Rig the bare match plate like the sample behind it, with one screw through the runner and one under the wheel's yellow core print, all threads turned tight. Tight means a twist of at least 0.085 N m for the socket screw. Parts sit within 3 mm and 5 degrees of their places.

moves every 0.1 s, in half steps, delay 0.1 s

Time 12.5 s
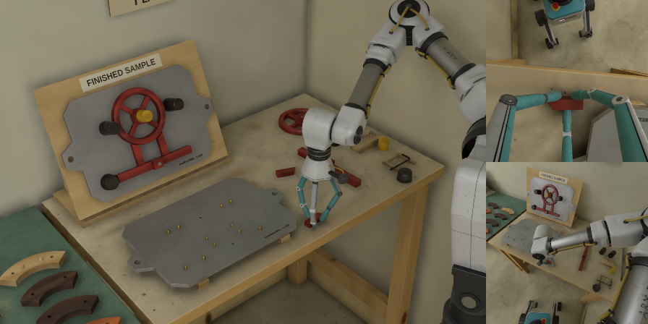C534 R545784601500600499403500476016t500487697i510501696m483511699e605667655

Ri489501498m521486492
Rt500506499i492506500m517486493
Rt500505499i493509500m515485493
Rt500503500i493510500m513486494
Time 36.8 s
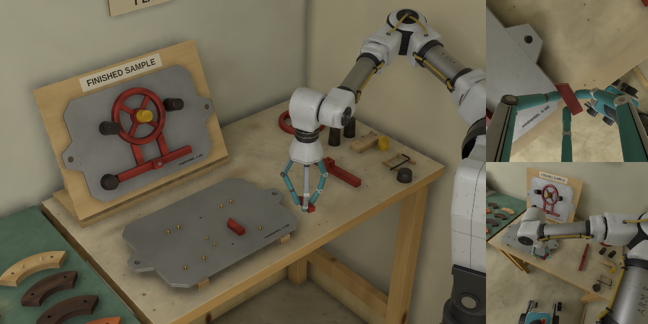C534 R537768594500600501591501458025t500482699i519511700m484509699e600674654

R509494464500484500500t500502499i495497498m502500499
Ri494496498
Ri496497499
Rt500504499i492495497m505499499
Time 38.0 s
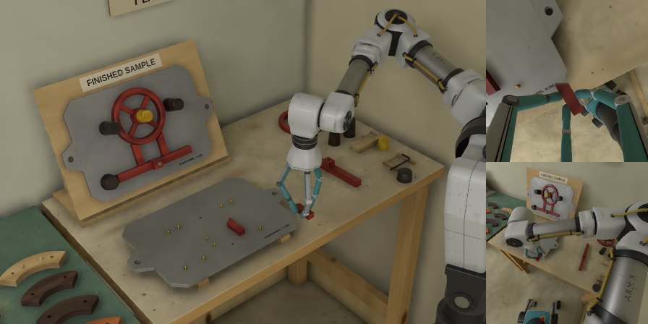C534 R527767586499600500594501467021t500485699i519510700m487506699e586673650

R497498492502500499500i496498499 B542542500
Rt500499500m499503500 B545544501
B545544501
Rt500499500m500501500 B544542500
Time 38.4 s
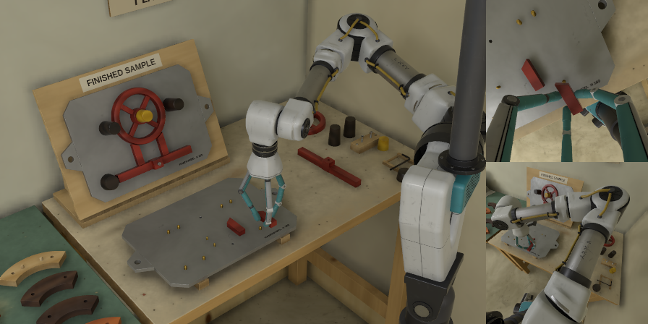C534 R503767578500600501595500467024t500483699i519511700m485508699e559673643

Rm501501500 B540539500
Rt500504499i490495497m506498498 B535534500
B528528501
Ri492496498m505499499 B521520501
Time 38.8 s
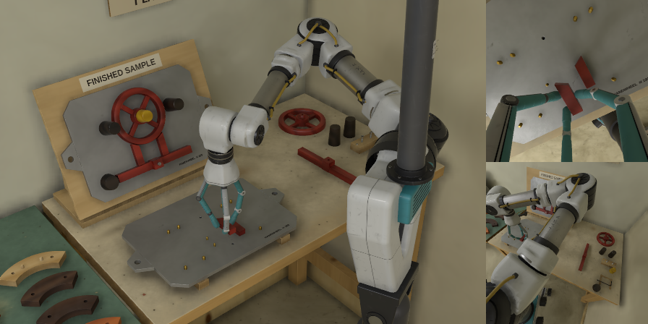C534 R479767572500600501595500467022t500484699i518511700m485507699e539673638

Rt500502500i494496498m504501500 B512511500
Rt500501500i495496498m503502500
Rt501500500i495497499m502502500
Ri496497499m501501500
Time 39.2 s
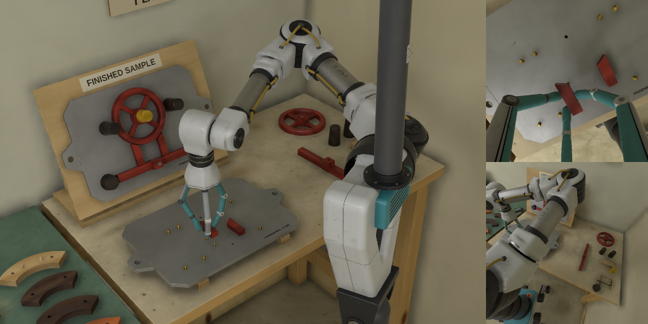C534 R475767572500600501595500467023t500484699i519511700m486508699e536673638

Ri496498499m500501500
Rt500499500
Ri496498499
Ri497498499
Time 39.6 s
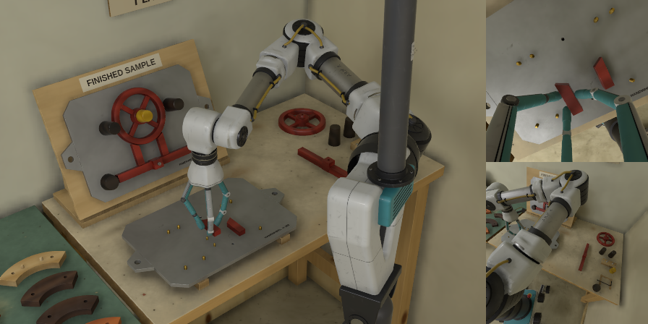C534 R475767572500600501595500467024t500483699i519511700m485508699e535673637

Rt500501500i496497499
Rt500503500i493496498m503500500
Rt500503499m503500499
Rt500502499i495497498m503501499
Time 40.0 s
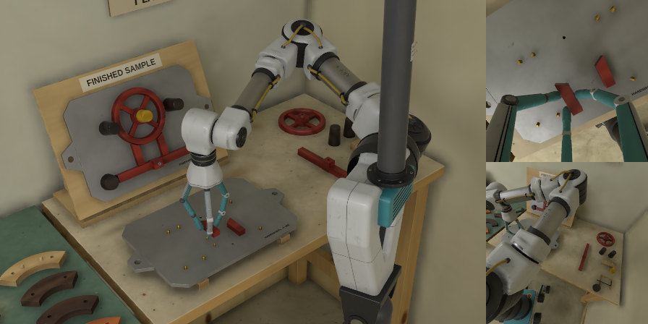C534 R475767572500600501595500467023t500484699i518511700m485508699e535673637

Rt500500499m502501500
Ri496497499m501501500
Rt500502500i493495498m503500499
R500500497t500505499i489493497m507498498
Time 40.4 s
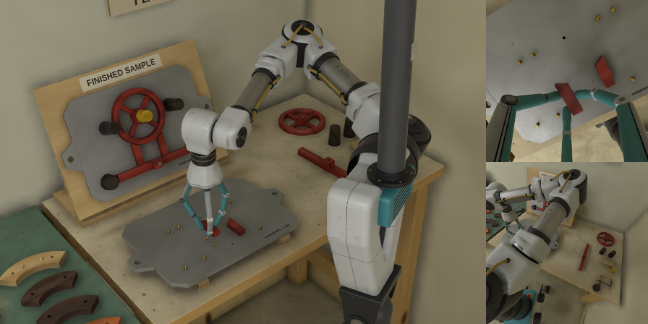C534 R475767572500600501595500467024t500483699i518511700m485508699e535673637

R500502497500502500500t500507498i487492495m509498497
R500506497t500505499i490494497m507499498
R500508497t500502500i492495498m504502500
R500510497502502499500t500499500i494496498m501503500
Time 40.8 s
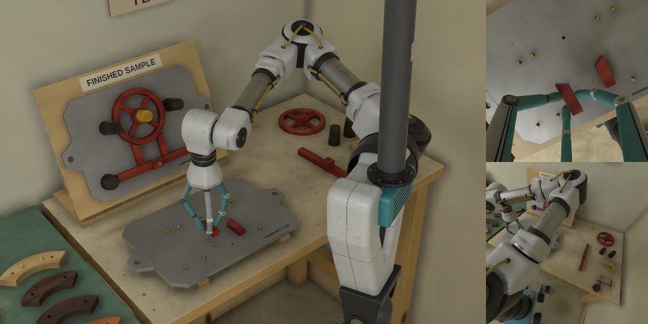C534 R475768572500600501594500467020t500485699i518511700m487506698e535674637

R500512497t500499500i494497498m500503500
R499514498502502499500t500499500i495497498m500503500
R499514498500502500500i496498499m499503501
R500514497500502500500m500502500
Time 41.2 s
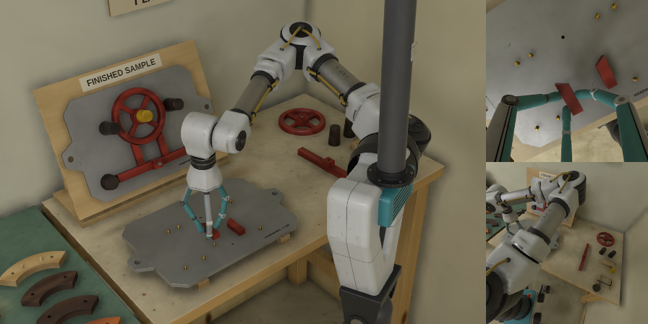C534 R475770572501600501594500466023t500484699i519511700m486507699e534675637

R500514497500502500500t500501500i494496498m502502500
R500514497
R500512497500502500500m503502500
R500512497
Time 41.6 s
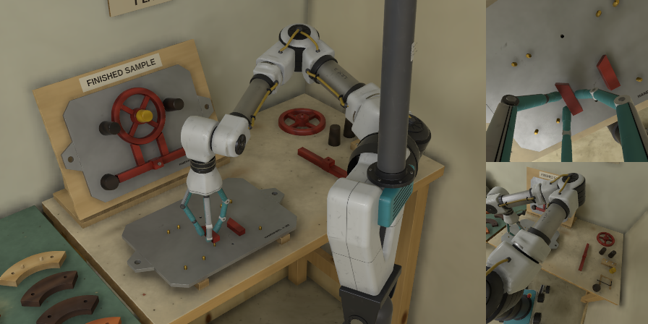C534 R475773572501600501594500465023t500484699i519511700m486508699e533677637

R500510497t500499500i495497499m501501500
R500508497i496498499
R500506497m500501500
R502506499m500502500
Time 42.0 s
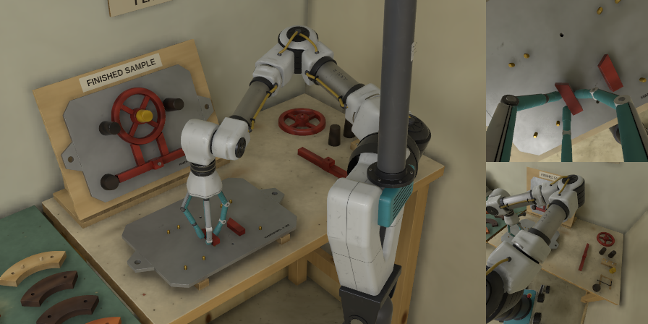C534 R475774572501600501593500464024t500483699i519510700m485508699e533678637

R502506499t500502500i493497498m502501500
R500506497t500503499i491495497m504501499
R500506497i492495498m505500499
R500506497t500501500i494496498m503501499
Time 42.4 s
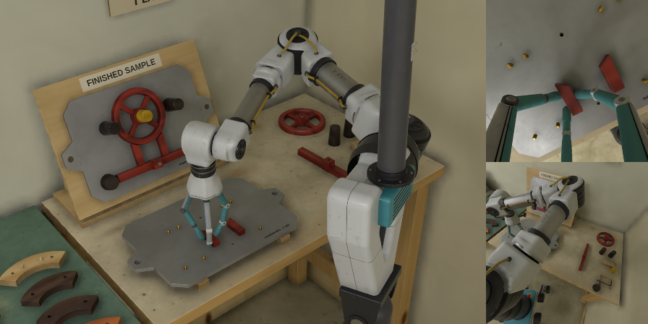C534 R475776572501600501593500464023t500484699i518511700m486508699e533679637

Ri495497498
hold
Rt500501500i496497499m501501500
Rt500499500
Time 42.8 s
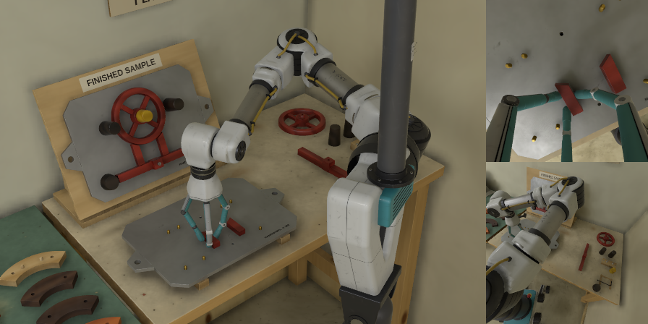C534 R475776572501600501593500464023t500484699i518511699m485508699e533679637

Ri496498499m500501500
Ri496498499
Ri497498499m500501500
Ri499499500
Ri501500500m501500500
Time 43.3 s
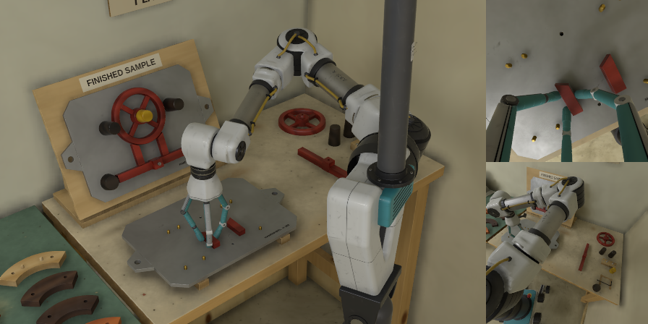C534 R475776572501600501593500464025t500483699i519511700m485508699e533679637

Rt500499500i501501500m499501500
Rt500498500i502501500m498501500
Rt500497500i502501500m497502500
Rt500494500i504502500m495503500
